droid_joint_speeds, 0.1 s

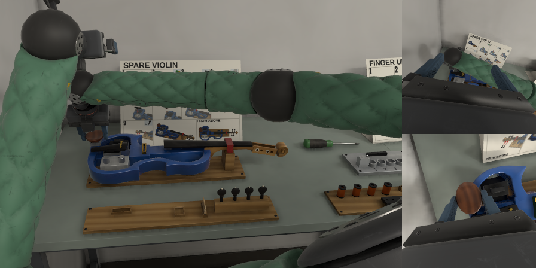R joints 80 -16 -84 32 -127 78 74, 1029 252 963, 39 -16 -91, -39 -92 0, 55. L joints 39 38 -9 123 -132 75 16, 806 291 1283, 85 -39 -36, -40 -92 6, 110. Torso joints 743. Base. Camera 16 451 1503, 77 -43 -47, -48 -88 1

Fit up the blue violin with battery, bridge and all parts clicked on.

[0.00, 0.01, 0.00, 0.02, 0.01, 0.03, 0.00, 0.38, 0.00, 0.00, 0.00, 0.00, 0.00, 0.00, 0.00, 0.00, 0.000, 0.000, 0.000, 0.00]
